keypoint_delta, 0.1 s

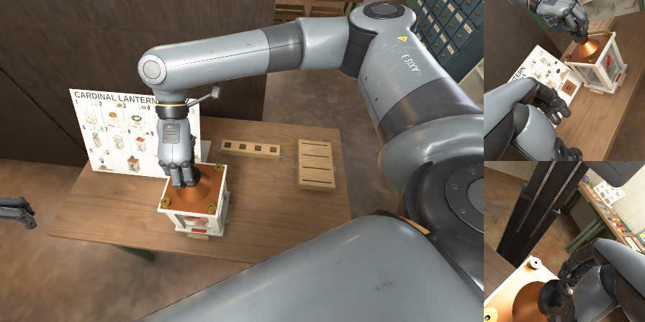R -126 463 269, 0 100 -1, -3 -1 -100, 40, tips 17 19 124, 26 76 125, 6 75 124, -13 40 66. L -434 424 110, 0 100 -1, -60 -1 -80, 45, tips 17 -16 123, 26 -77 125, 6 -77 125, -13 -40 66. Base. Head -23 57. Camera 1592, 0 84 54, 100 0 0

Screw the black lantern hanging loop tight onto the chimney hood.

R498500500478500501526500500t500500500i500500499m500500501r500500500 L500500500t500500500i501500500m500500500r500500500
